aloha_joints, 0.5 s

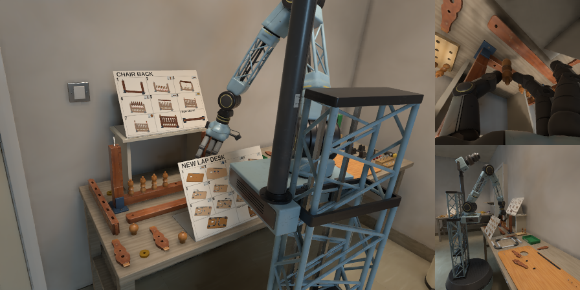R joints 22 27 41 138 -31 13 -95, 511 163 943, 13 22 -97, -75 65 5, 19, tips 0 -23 175, 30 95 176, 0 19 177, -30 94 176. Torso joints 533. Base. Camera -628 640 1469, 85 -38 -35, -39 -92 6
[0.391, 0.465, 0.715, 2.401, -0.535, 0.224, -1.666, 0.12, 0.000, -0.023, 0.175, 0.030, 0.095, 0.176, 0.000, 0.019, 0.177, -0.030, 0.094, 0.176, 0.533, 0.000, 0.000, 0.000]

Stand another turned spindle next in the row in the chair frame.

[0.088, 0.575, 0.586, 2.303, -0.897, 0.196, -1.115, 0.02, 0.000, -0.013, 0.172, 0.030, 0.095, 0.176, 0.000, 0.005, 0.172, -0.030, 0.094, 0.176, 0.533, 0.000, 0.000, 0.000]
